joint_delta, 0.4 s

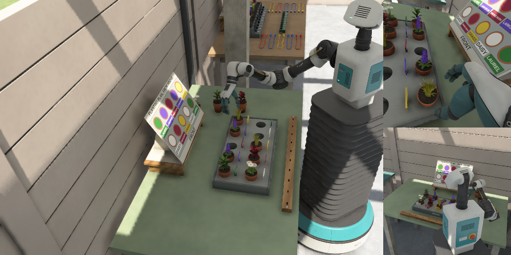R joints 29 37 103 61 -90 8, 523 -316 80, -9 32 -94, 97 25 -1, 67, tips 15 6 124, 24 88 126, 7 88 125, -10 40 66, -21 39 60. Torso joints 343. Base. Camera 1284 1035 1161, -28 -74 -61, -90 42 -9

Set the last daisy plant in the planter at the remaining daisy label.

R551547432437523593501t500500500i500500500m500500500r500500500l500500500
